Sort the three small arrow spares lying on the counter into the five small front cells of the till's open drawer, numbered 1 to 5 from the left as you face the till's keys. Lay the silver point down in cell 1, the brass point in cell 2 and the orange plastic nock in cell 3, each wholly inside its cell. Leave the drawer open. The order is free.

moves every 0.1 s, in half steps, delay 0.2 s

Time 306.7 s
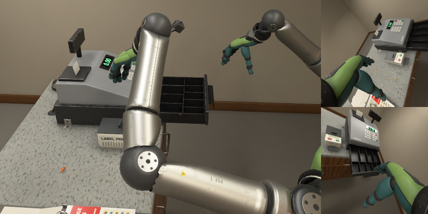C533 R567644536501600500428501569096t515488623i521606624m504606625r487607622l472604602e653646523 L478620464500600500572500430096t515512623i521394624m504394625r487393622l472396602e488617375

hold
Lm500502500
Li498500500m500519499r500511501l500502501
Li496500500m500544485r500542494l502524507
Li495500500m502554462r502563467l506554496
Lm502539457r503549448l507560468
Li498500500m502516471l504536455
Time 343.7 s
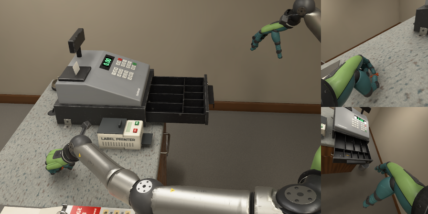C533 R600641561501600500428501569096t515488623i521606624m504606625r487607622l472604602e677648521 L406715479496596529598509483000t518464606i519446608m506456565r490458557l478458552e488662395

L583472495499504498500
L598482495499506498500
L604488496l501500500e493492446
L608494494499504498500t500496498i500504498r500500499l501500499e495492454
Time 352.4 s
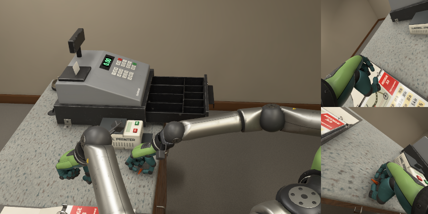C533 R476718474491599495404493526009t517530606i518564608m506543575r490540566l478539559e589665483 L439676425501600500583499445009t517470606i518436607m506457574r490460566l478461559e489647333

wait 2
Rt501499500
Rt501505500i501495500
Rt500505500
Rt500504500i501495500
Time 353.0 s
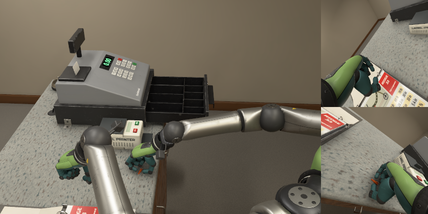C533 R476718474491599495404493526009t517530606i518564608m506543575r490540566l478539559e589665483 L438676425501600500584499445009t517470606i518436607m506457574r490460566l478461559e489647333

Ri500495500
Rt500501500i500495500
Rt500501500i500495500
Rt500502500i501495500
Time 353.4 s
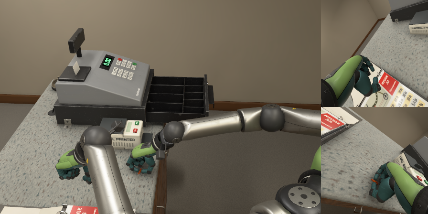C533 R476718474491599495404493526001t518535606i518558608m506543575r490540566l478539559e589665483 L438676425501600500584499445009t517470606i518436607m506457574r490460566l478461559e489647333

Rt500499499i500499499
R500502500t500502498i500498497m500500498r500501498l501500499
Ri501497497m500500497r500500497l501500497
R500502500t501504499m500500497r500500497
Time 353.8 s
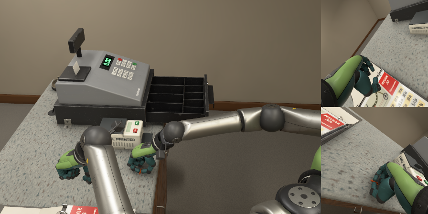C533 R476718474491599495404493526000t517535606i519554609m506543575r490540566l478539559e589665483 L438676425501600500584499445009t517470606i518436607m506457574r490460566l478461559e489647333

R500502500m500500497r500500497l500500498
R500504500i500497499m500500497r500500497l500500498
Rm500500497r500500497l500500498
Rm500500497r500500497l500501498
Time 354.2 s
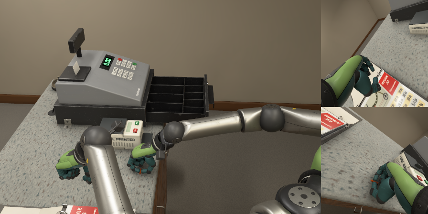C533 R476718474491599495404493526000t518536606i519554607m506543571r490540563l479540556e589665483 L438676425501600500583499445009t517470606i518436607m506457574r490460566l478461559e489647333

hold
Rm500500497r500501498l500501498
hold
hold
R500492500m500501499r499501499
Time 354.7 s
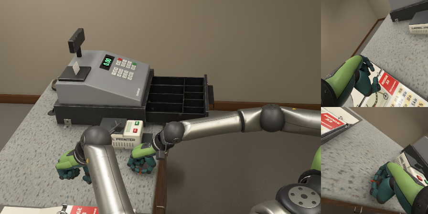C533 R476718474491599495404493526000t518536606i519554607m507544566r491541558l478541553e589665483 L438676425501600500583499445009t517470606i518436607m506457574r490460566l478461559e489647333

R498480501
R500462506
R501448510500502500500
R501436528500504500500
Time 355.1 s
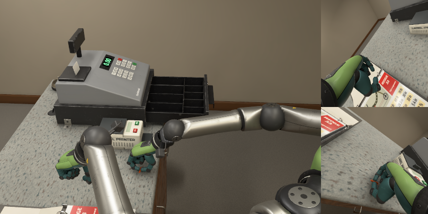C533 R476716474491599495404493526000t518536606i519554608m507544565r490541557l478541552e589664483 L438676425501600500583499445009t517470606i518436607m506457574r490460566l478461559e489647333

R501430547500504500500
R503432568503508500500e506450519
R508442580503510500500e510446521
R513450592501512502500e514460522
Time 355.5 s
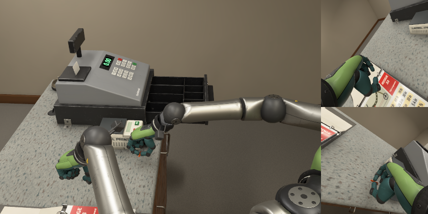C533 R476703480491599495404493529000t518536606i519554608m507545564r490541557l478541552e589658486 L438676425501600500583499445009t517470606i518436607m506457574r490460566l478461559e489647333

R519460597501512502500
R526468599503512500500
R532476599503512500500
R537484599504512502500
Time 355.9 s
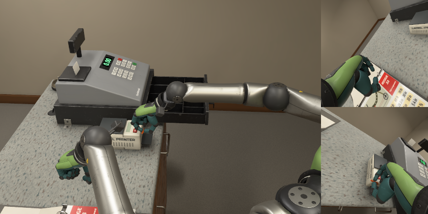C533 R479692499490599498407492536000t518536606i519554608m507545564r490541557l478541552e592649491 L438676425501600500583499445009t517470606i518436607m506457574r490460566l478461559e489647333

R542488598504512502500
R546492597503514500500
R548496593503514500500
R554498594503512500500
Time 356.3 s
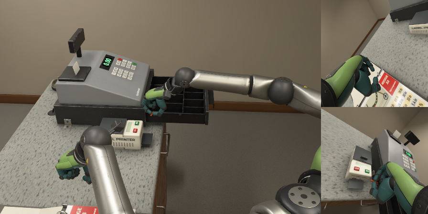C533 R488688524489599502412490546000t518536606i519554608m507545564r490541557l478541552e598648498 L438676425501600500583499445009t517470606i518436607m506457574r490460566l478461559e489647333

R557498591503512500500
R558500590503512500500
R558504587503512500500
R565506586503512500500e544498531
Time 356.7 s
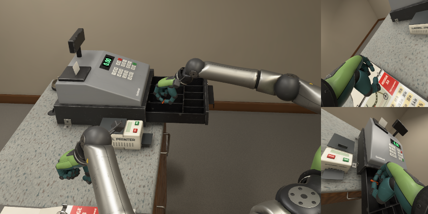C533 R500687544489599505417489554000t518536606i519554608m507545564r490541557l478541552e606648505 L438676425501600500583499445009t517470606i518436607m506457574r490460566l478461559e489647333

R569506584503512500500
R570506579503512500500
R572512575501512502500
R568516568501510502500
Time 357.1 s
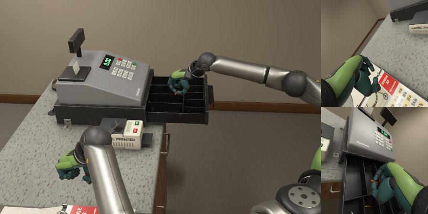C533 R512688561490599507421487560000t518536606i519554608m507545564r490541557l478541552e616648511 L438676425501600500583499445009t517470606i518436607m506457574r490460566l478461559e489647333

R563520559503506500500
R552526545502504499500
R539530533e523510509
R521528519e514508504
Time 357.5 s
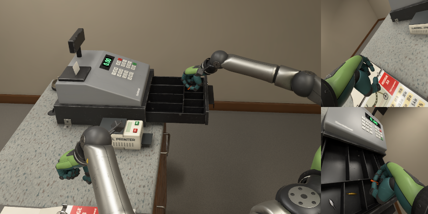C533 R527691576490599509426486565000t518536606i519554608m507545564r490541557l478541552e626651516 L438676425501600500583499445009t517470606i518436607m506457574r490460566l478461559e489647333

R509522508e507508502
R503514503
hold
hold
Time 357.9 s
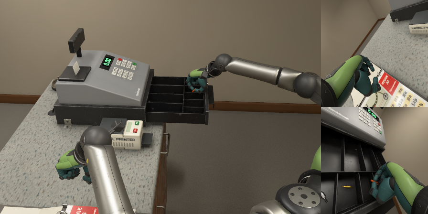C533 R533698581490599509426486566000t518536606i519554608m507545564r490541557l478541552e629654517 L438676425501600500584499445009t517470606i518436607m506457574r490460566l478461559e489647333

hold
R496510498
R493522498501498502500
R494530500
R498534501500498500500
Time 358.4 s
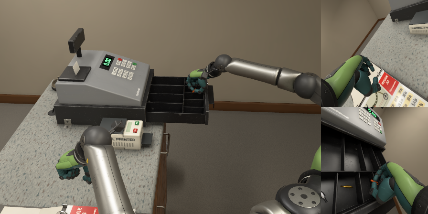C533 R533699581490599509426486566000t518536606i519554608m507545564r490541557l478541552e629654517 L438676425501600500583499445009t517470606i518436607m506457574r490460566l478461559e489647333

R499532498
R499526498
R500518500
R501514502
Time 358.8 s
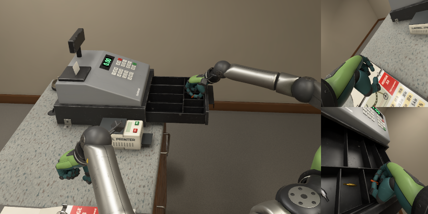C533 R532705581490599509425486565000t518536606i519554608m507545564r490541557l478541552e628658516 L438676425501600500584499445009t517470606i518436607m506457574r490460566l478461559e489647333

R500506500
hold
hold
R501500502
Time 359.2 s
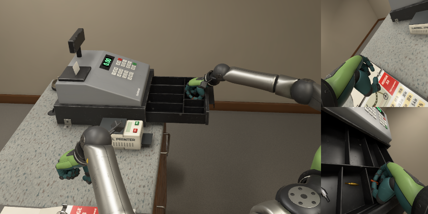C533 R532708581490599509425486565000t518536606i519554608m507545564r490541557l478541552e627659516 L438676425501600500583499445009t517470606i518436607m506457574r490460566l478461559e489647333

Ri500497499r500501500
Rt500501500i500499500r500501500
Rt500499500i500501500r500499500
R500500500t500498500r500499500
Rt500498500i500502500
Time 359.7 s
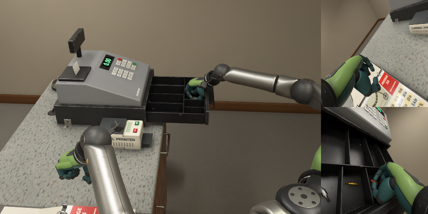C533 R532708581490599510425486565000t518536606i519554608m507545564r490542557l478541552e627659516 L438676425501600500583499445009t517470606i518436607m506457574r490460566l478461559e489647333

Rt500497501i500503500
Rt500496501
hold
Rt500497499
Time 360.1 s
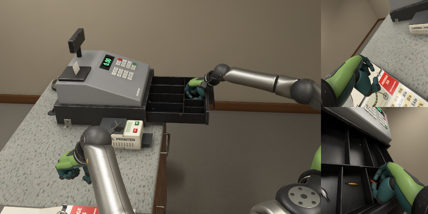C533 R532708581490599510425486565001t518534606i519556608m507545564r490541558l478541552e627659516 L438676425501600500583499445009t517470606i518436607m506457574r490460566l478461559e489647333

hold
R500498500
R499492498
R499482498
R502466499
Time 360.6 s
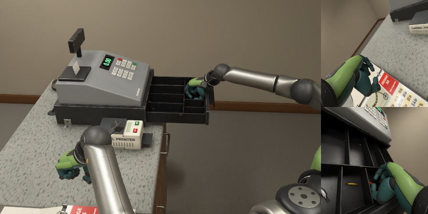C533 R532708581490599509425486565006t518531606i519558608m507545564r490541558l478541552e627659516 L438676425501600500583499445009t517470606i518436607m506457574r490460566l478461559e489647333

R502454499
R500442500t500501500i499503499m500500502r500500502l500500501
R504432499t500503500m500499505r500500503l500499504
R528432487i500502500m500500506r500499503l500499503e547464518
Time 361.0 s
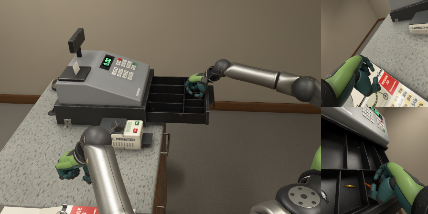C533 R532702581489599510425486565006t518530606i519558608m507545564r490541558l478541552e628657516 L438676425501600500583499445009t517470606i518436607m506457574r490460566l478461559e489647333

R553438473t500501501m500500506r500500502
R572450465498500501500m500499504r500500502l500500502
R577464458m500499503r500500502
R581470457r500500502
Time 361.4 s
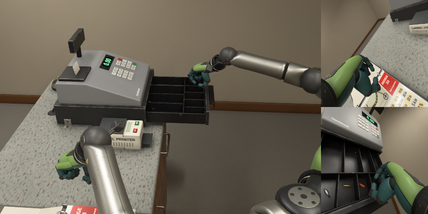C533 R538687578489599510425485565005t518533606i518561608m507544571r490540561l478540555e638650520 L438676425501600500583499445009t517470606i518436607m506457574r490460566l478461559e489647333

R581472457r500500502l501500502e595488506
R574476461r500500502e585486501
R565482465r500500502
R552488472r500500502l500499501
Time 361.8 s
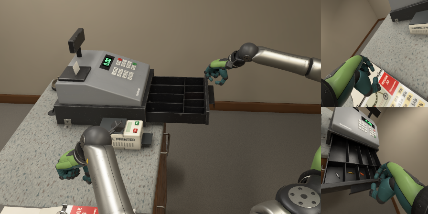C533 R553681570489599510425485565005t518532607i518561608m507543574r490541563l478540557e660648523 L438676425501600500583499445009t517470606i518436607m506457574r490460566l478461559e489647333

R542490478
R531492484
R521494490
R509498495
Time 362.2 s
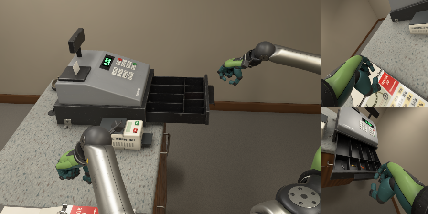C533 R567677562489599510425485565005t518532607i518561608m507543574r490541566l478539559e673647522 L438676425501600500583499445009t517470606i518436607m506457574r490460566l478461559e489647333

hold
hold
hold
hold
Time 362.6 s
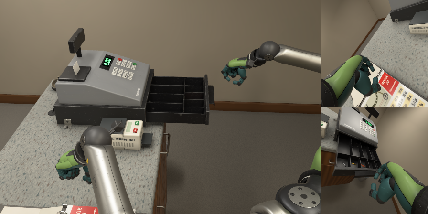C533 R570676561489599509425486565005t518532607i518561608m507543574r490541566l478539559e676646521 L438676425501600500584499445009t517470606i518436607m506457574r490460566l478461559e489647333

hold
hold
hold
hold
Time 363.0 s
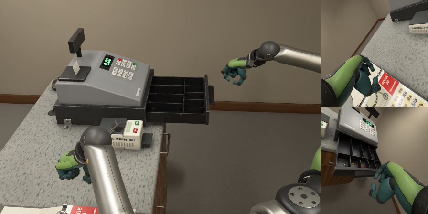C533 R570676561489599509425486565005t518532607i518561608m507543574r490541566l478539559e676646521 L438676425501600500584499445009t517470606i518436607m506457574r490460566l478461559e489647333

hold
hold
hold
hold
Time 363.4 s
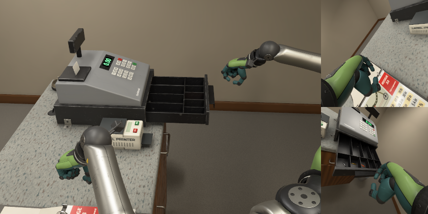C533 R570676561489599509425486565005t518532607i518561608m507543574r490541566l478539559e676646521 L438676425501600500584499445009t517470606i518436607m506457574r490460566l478461559e489647333

done
